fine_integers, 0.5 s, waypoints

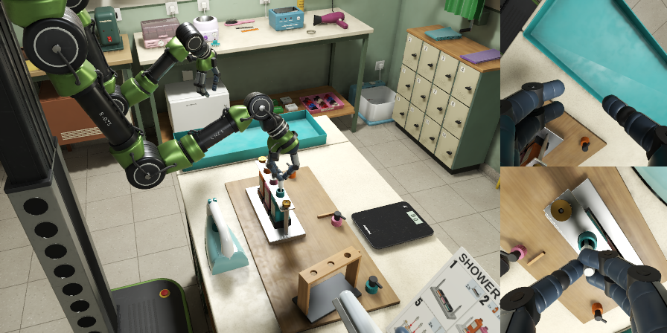R 589 -210 230, 0 1 -100, -85 52 0, 0, tips 0 -8 146, 12 5 147, -12 9 147. L 474 279 302, 1 0 -100, 78 62 1, 36, tips 0 27 145, 12 -26 147, -12 -26 147. Base. Camera 236 -1160 1006, 21 78 -59, 96 -28 -3
58902,-21032,23048,-15378,27331,98,0,0,-825,14572,1152,465,14666,-1151,902,14696,47396,27922,30169,13674,28243,63,3580,0,2670,14541,1151,-2638,14653,-1152,-2603,14671,0,0,0

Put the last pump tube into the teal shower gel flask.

58902,-21032,18648,-15477,27385,-72,0,0,-608,14529,1151,323,14627,-1151,644,14625,47410,27870,30177,13675,28244,70,3667,0,2659,14548,1152,-2646,14642,-1151,-2648,14674,-6,5,3
